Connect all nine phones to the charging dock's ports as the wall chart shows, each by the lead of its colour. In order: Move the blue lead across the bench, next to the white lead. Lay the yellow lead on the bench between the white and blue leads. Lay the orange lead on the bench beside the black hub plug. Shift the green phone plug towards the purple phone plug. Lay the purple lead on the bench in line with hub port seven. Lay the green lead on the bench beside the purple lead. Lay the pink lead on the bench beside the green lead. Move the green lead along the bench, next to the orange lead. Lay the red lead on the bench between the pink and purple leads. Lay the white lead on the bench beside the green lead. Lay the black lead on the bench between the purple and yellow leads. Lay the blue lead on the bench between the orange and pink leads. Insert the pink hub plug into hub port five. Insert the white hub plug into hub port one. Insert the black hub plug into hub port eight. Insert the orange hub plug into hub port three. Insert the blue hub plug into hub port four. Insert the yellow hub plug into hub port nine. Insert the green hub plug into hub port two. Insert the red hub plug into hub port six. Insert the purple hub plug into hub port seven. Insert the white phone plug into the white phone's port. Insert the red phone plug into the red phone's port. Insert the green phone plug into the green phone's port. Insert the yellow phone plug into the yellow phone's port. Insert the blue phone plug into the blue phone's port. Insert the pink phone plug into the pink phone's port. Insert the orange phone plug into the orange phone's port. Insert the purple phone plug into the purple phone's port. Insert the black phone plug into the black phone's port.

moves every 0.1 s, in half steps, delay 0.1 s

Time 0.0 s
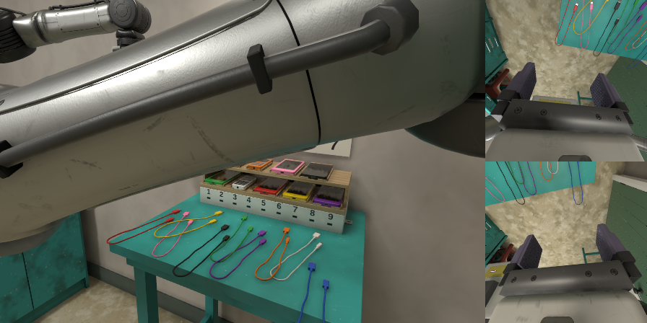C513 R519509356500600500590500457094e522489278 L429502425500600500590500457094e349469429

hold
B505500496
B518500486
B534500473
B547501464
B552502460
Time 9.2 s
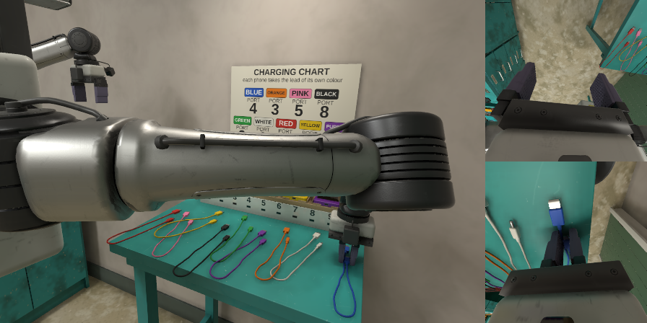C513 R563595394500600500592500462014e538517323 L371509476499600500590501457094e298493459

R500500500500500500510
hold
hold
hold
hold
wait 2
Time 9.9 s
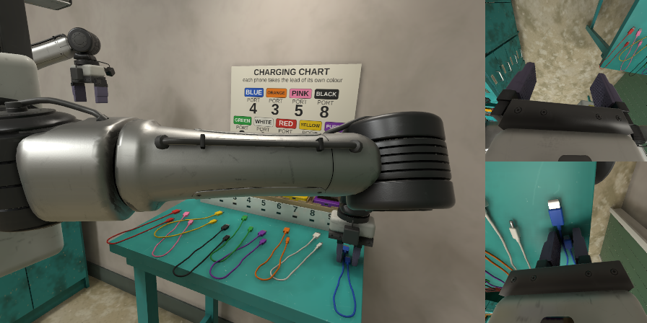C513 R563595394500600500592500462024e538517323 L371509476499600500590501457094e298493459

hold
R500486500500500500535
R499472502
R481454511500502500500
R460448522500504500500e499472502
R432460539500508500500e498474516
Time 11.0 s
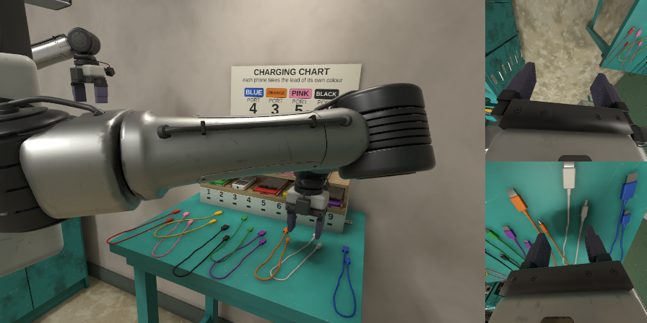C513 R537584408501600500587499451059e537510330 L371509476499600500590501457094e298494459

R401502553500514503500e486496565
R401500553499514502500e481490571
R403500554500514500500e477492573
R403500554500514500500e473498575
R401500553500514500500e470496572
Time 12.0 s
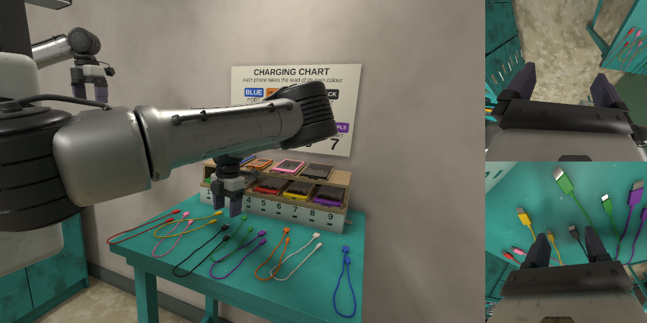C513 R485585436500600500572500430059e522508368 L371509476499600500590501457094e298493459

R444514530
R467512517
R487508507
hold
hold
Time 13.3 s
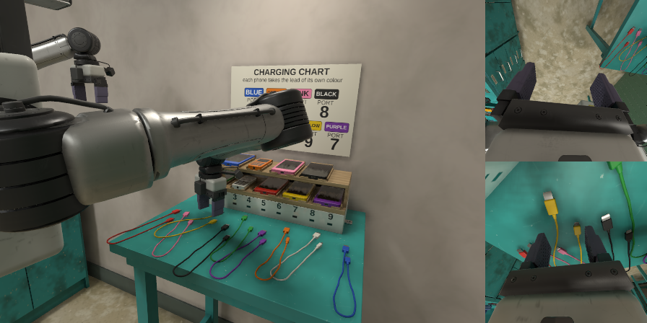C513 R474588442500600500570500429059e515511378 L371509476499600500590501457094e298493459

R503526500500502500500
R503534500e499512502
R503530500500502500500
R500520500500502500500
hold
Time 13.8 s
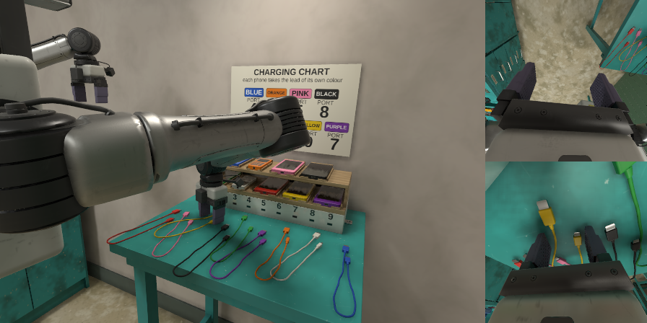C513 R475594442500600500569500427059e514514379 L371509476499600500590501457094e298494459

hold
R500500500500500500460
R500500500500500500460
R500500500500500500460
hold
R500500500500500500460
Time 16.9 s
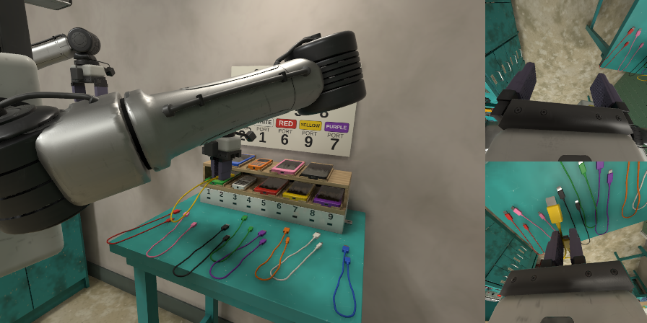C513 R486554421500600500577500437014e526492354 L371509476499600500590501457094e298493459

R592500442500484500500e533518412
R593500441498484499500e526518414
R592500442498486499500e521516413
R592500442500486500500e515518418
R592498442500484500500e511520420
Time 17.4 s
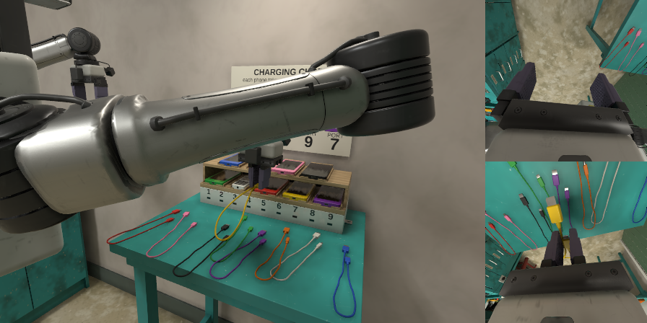C513 R511554405500600500586500449014e535496330 L371509476499600500590501457094e298493459

R592498442500484500500e507520422
R593500441498484499500e504520430
R594504443498486499500e501522436
R592520452500490500500e501522450
R588538467
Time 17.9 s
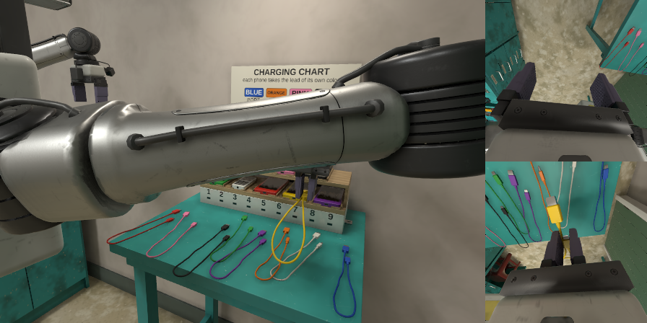C513 R536554390500600500592500461014e536502310 L371509476499600500590501457094e298493459

R573562490
R553582513
R533594533
R520598543
R516594542e504526564
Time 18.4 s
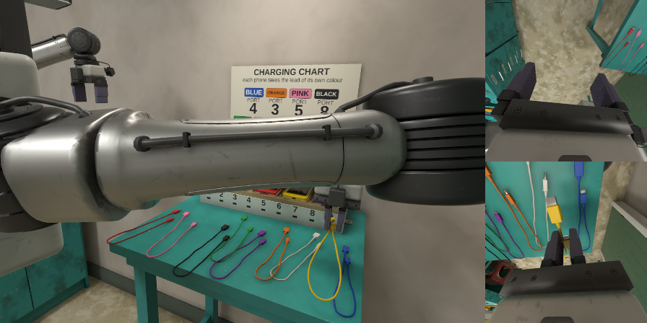C513 R551574391499600500592501462014e538509311 L371509476499600500590501457094e298493459

R514586538
R508568529
R504550518
R501534508
R499524504
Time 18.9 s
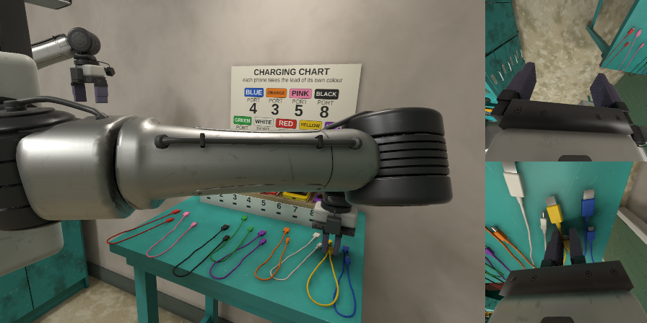C513 R554592398500600500592500462014e538516323 L371509476499600500590501457094e298493459

R499512502
hold
R500500500
hold
hold
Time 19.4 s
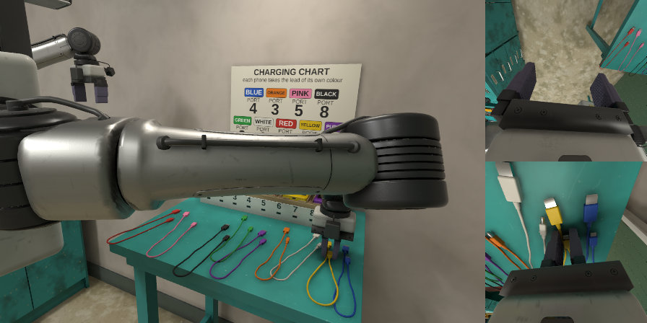C513 R554595398500600500592500462014e538517324 L371509476499600500590501457094e298493459

hold
R500500500500500500510
hold
hold
hold
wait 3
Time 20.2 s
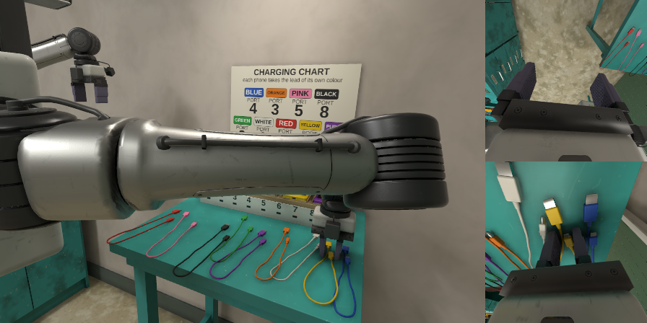C513 R554595398500600500592500462024e538517324 L371509476499600500590501457094e298493459

hold
R500488500500500500508
R498472503
R482454514500498500500
R462446526500494500500e497468513
R434462543500492500500
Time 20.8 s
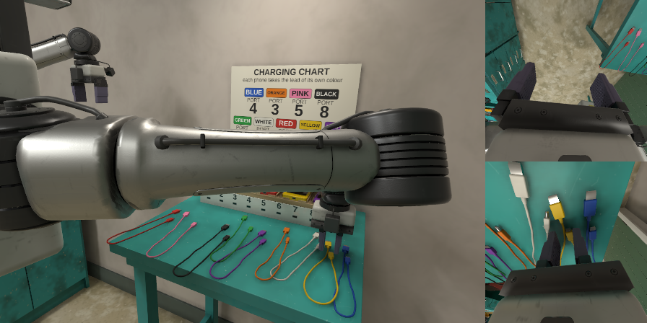C513 R552589399500600500593500462027e538515324 L371509476499600500590501457094e298493459

R417484555498494499500
R413504557498494499500
R424512550499494502500
R448514535
R470514520
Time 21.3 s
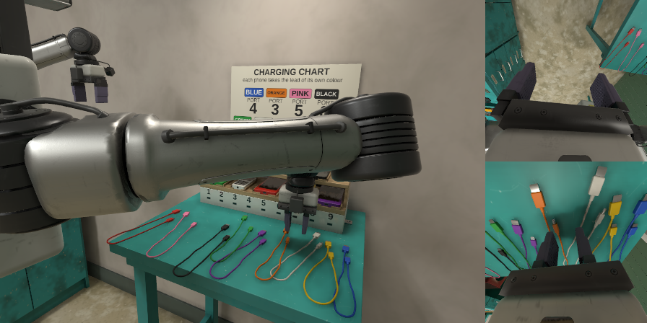C513 R533585412500600500595500468032e536512335 L371509476499600500590501457094e298494459

R488510509e496496515
R496504502e498492506
Re500498500
hold
hold
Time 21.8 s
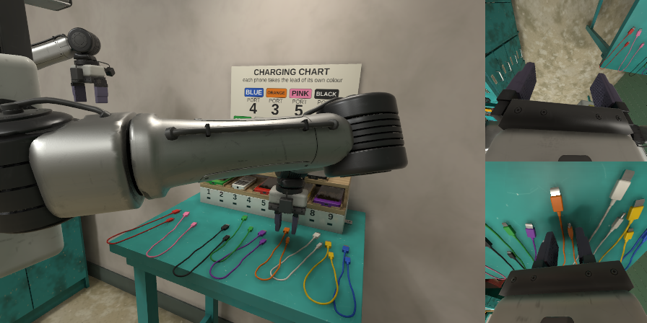C513 R529587415500600500595500468032e535512339 L371509476499600500590501457094e298494459

hold
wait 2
R500506500
R500516500
R497528500
R498534499
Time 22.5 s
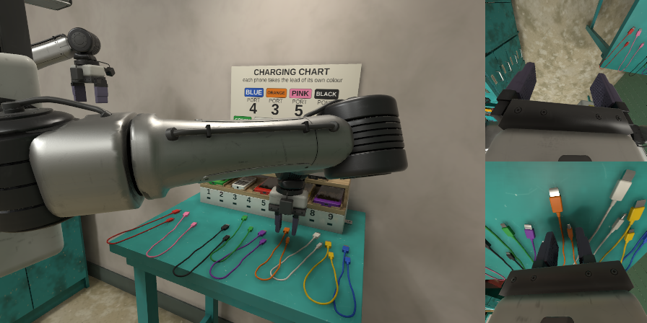C513 R529589415500600500595500468032e535513339 L371509476499600500590501457094e298494459

R500530500
R500520500
R500510500
R500504500501502498500
R500500500
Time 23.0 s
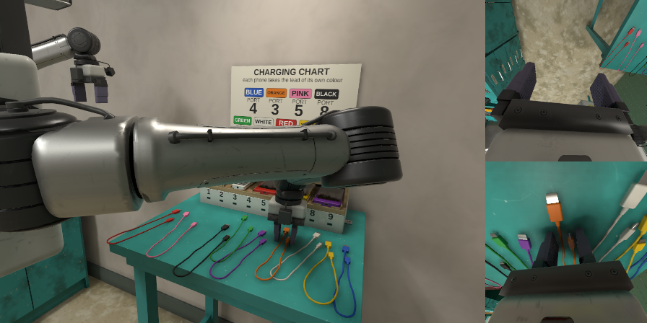C513 R529595415500600500595500468032e535517340 L371509476499600500590501457094e298494459

R500500500500500500477
hold
hold
hold
hold
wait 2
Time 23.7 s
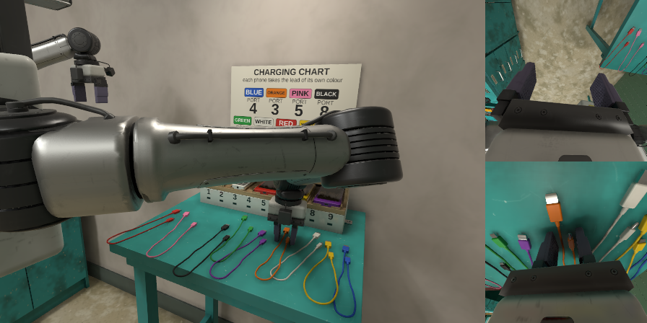C513 R529595415500600500595500468032e535517340 L371509476499600500590501457094e298494459

hold
hold
hold
hold
hold
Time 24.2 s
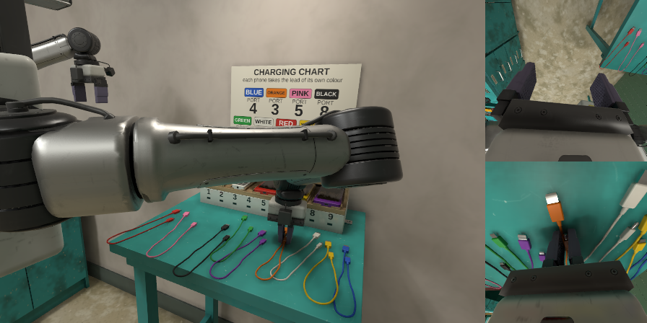C513 R529595415500600500595500468011e535517340 L371509476499600500590501457094e298494459

R500488500
R500470497
R497442490
R495418481e504456468
R491402473e503446460
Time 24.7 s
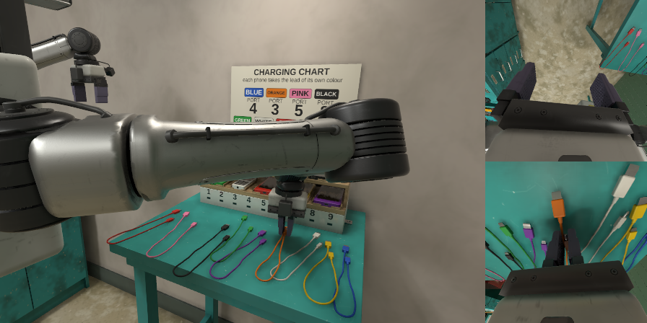C513 R528586414500600500595500468010e536514338 L371509476499600500590501457094e298494459

R487396467
R476398469500502500500
R461402475500504500500
R434420490499506502500
R412440503499506502500e489460521
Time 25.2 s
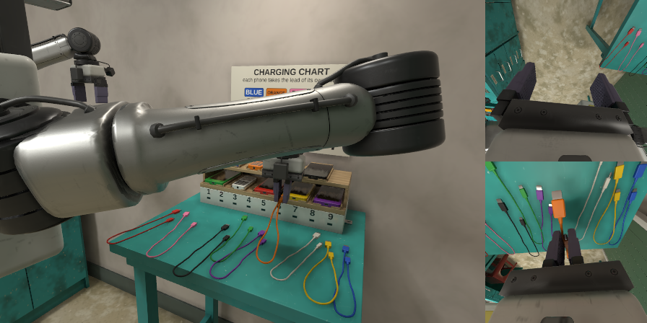C513 R521560406501600501594500466010e536502327 L371509476499600500590501457094e298494459

R397466517499506502500
R392486526500506500500
R388498530500506500500
R390500532499506502500e473476578
R395512535499506502500
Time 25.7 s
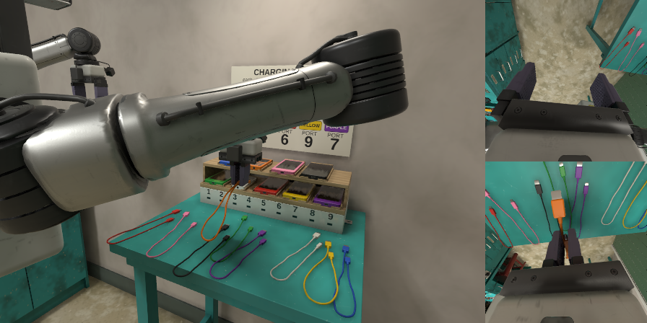C513 R494554412501600500592499461010e532494339 L371509476499600500590501457094e298493459

R404528540500506500500
R431554548
R461578551
R491596548e485554556
R510600546e489558544
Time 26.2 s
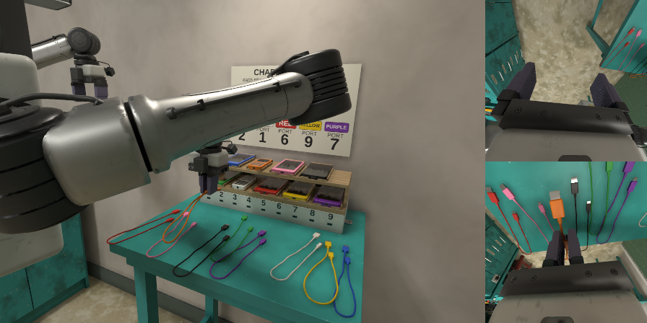C513 R475567424501600500591499458010e524496361 L371509476499600500590501457094e298493459

R521598541502500501500e489556534
R522592537
R518574526
R511552516
R506538509
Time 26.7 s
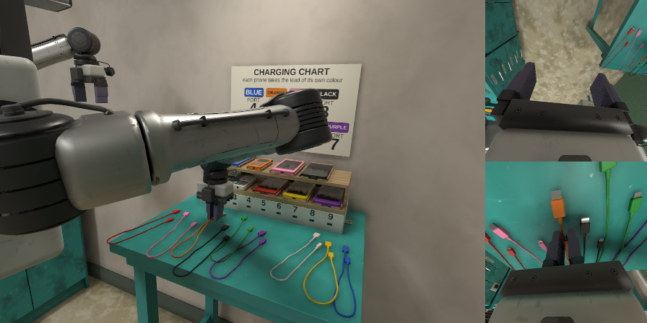C513 R479590433500600500590500457010e521511370 L371509476499600500590501457094e298494459

R503528502
R503514500
hold
hold
hold
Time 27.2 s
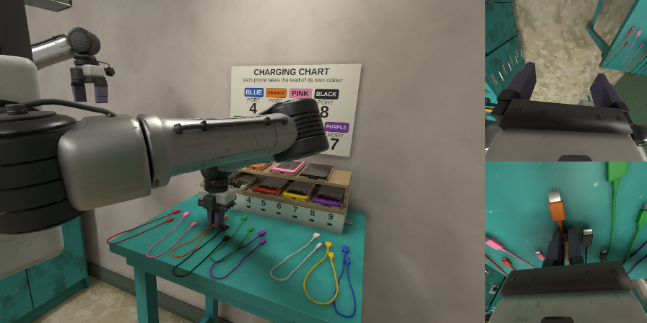C513 R480595433500600500591500458010e521515371 L371509476499600500590501457094e298494459

hold
hold
R500500500500500500510
hold
hold
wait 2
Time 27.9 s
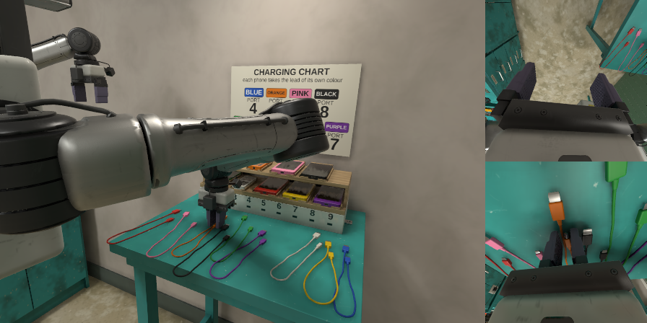C513 R480595433500600500591500458020e521515371 L371509476499600500590501457094e298494459

hold
R500490500
R503476500
R517456498500498500500
R535448494500494500500e514466475
R564460489500490500500e522472461
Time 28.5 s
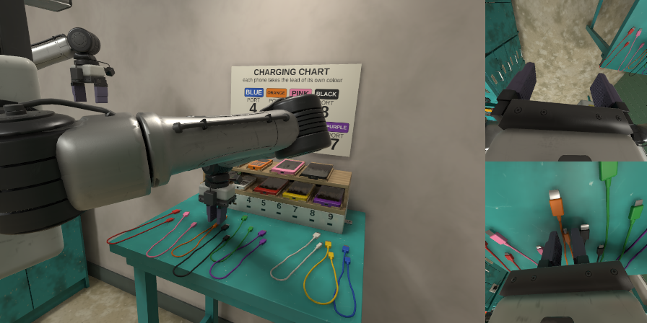C513 R481590433500600500591500458020e522512370 L371509476499600500590501457094e298494459

R588482484500488500500
R590502481498490499500
R578512484498492499500
R554516491
R531514496500498500500
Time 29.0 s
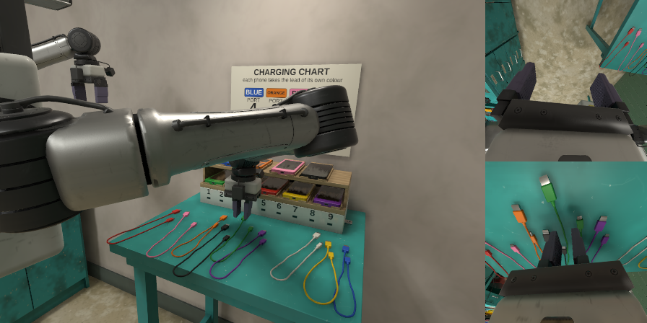C513 R501585429500600500594500466020e528510358 L371509476499600500590501457094e298494459

R514508498
hold
hold
hold
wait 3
R500508500
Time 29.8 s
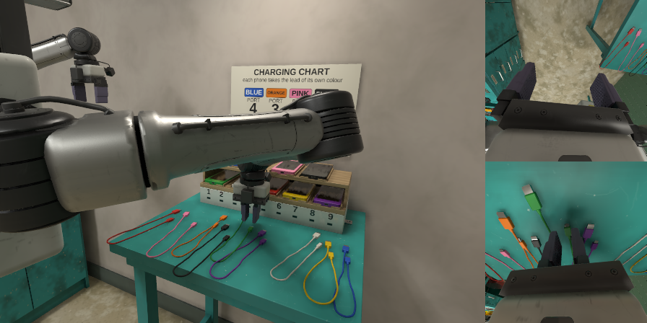C513 R505587429500600500594500467020e529512357 L371509476499600500590501457094e298494459

R501516498
R501526498
R503530500500502500500e498512506
R503528500e498510506
R500518500e500506500
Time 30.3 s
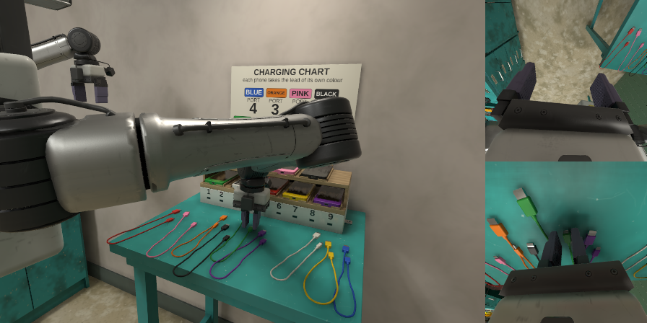C513 R505593429500600500594500466020e529514357 L371509476499600500590501457094e298493459

R500510500e500504500
hold
hold
R500498500500500500480
hold
hold
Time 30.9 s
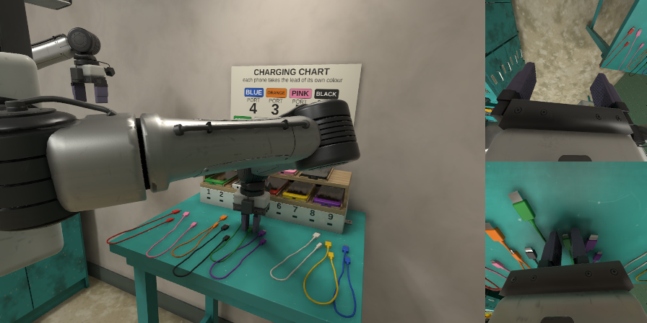C513 R505595429500600500594500466020e529515358 L371509476499600500590501457094e298493459

hold
hold
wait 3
R500488500
R501476498500502500500
R510466497500510500500
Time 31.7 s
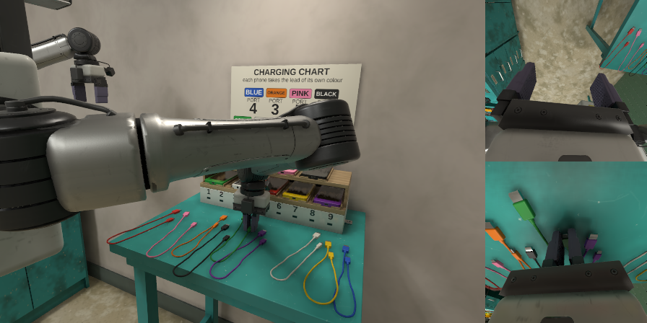C513 R505594429500600500594500466011e529515358 L371509476499600500590501457094e298493459

R521464496500520500500
R533470493500530500500
R543482487500536500500
R545494487500536500500e509492474
R547500488500536500500e507496480
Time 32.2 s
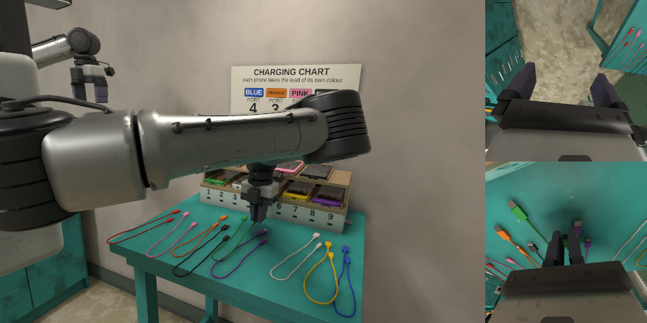C513 R512586427500600500585500448011e531511353 L371509476499600500590501457094e298493459

R546504490500536500500e506498482
R544510488500534500500
R534524491500524500500
R521536496500514500500
R506536499
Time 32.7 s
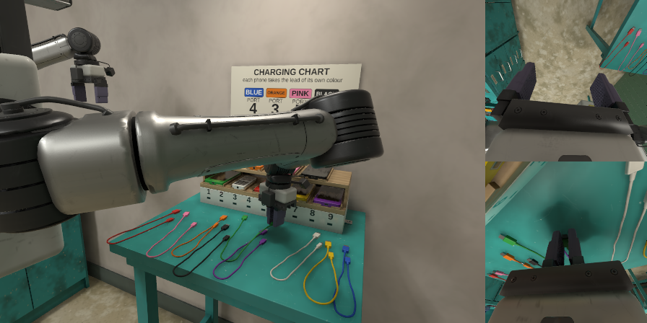C513 R523589424500600500566500425011e532512349 L372509476499600500590501457094e298494459

R499526502501502498500
R499514502
hold
hold
hold
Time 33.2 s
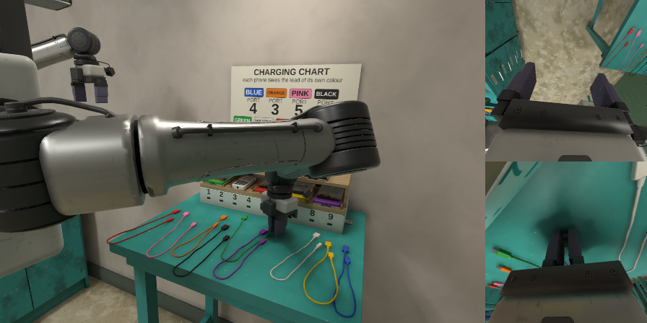C513 R524594424500600500564500423011e532515350 L371509476499600500590501457094e298494459

R491500498499492502500
R481500498499484502500
R470500500500478500500
R465500503500474500500
R465500506500472500500
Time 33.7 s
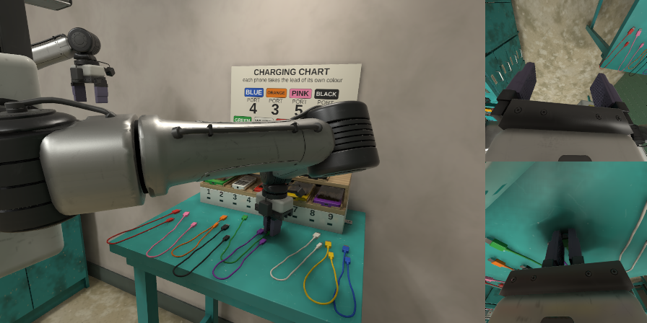C513 R519594424500600500573500432011e532515350 L371509476499600500590501457094e298494459

R467502507500472500500e493492515
R471502508500476500500e493492515
R477500507500480500500
R486500505
hold
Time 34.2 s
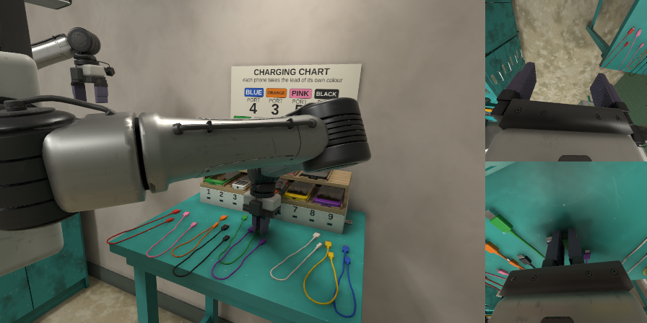C513 R512595426500600500586500449011e531514354 L371509476499600500590501457094e298493459

hold
hold
R500500500500500500516
hold
hold
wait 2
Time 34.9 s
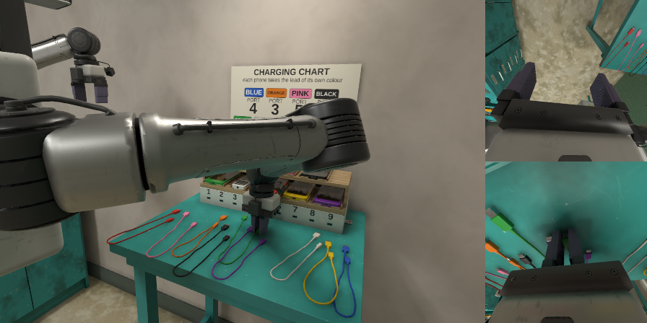C513 R512595426500600500586500449016e531514354 L371509476499600500590501457094e298493459

hold
hold
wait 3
R500488500500498500500
R497474500
R478464509500496500500
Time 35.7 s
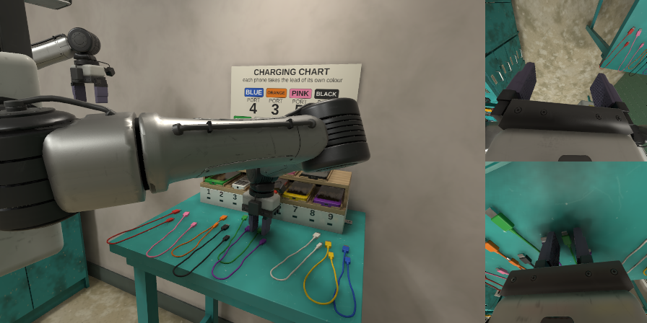C513 R512594426500600500586500450027e531514354 L371509476499600500590501457094e298493459

R461464515500496500500
R458476518500496500500
R467492513
R484500505
hold
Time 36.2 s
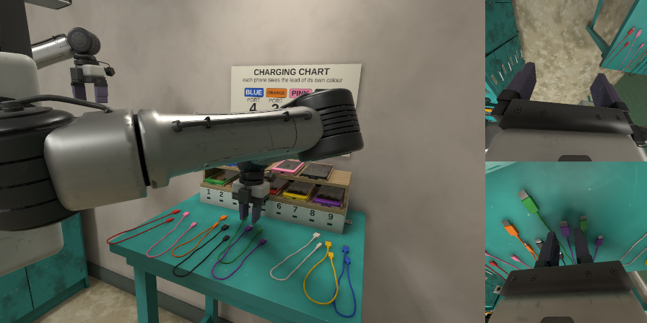C513 R504587429500600500588500452027e529511357 L371509476499600500590501457094e298493459

hold
hold
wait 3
R502506501
R503514500
R501526498
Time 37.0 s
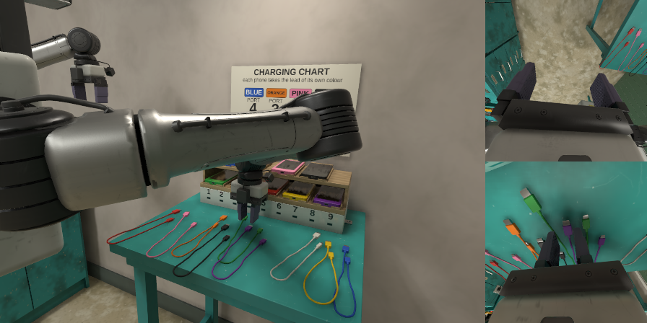C513 R503587429500600500588500452027e529511357 L371509476499600500590501457094e298493459

R502532497500502500500
R501528498e497506508
R502518501e497506508
R502508501e500504500
hold
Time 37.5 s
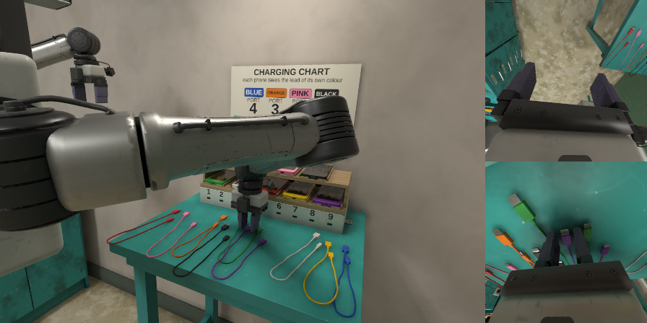C513 R504594429500600500587500451027e528514359 L371509476499600500590501457094e298493459

hold
R500500500500500500473
hold
hold
hold
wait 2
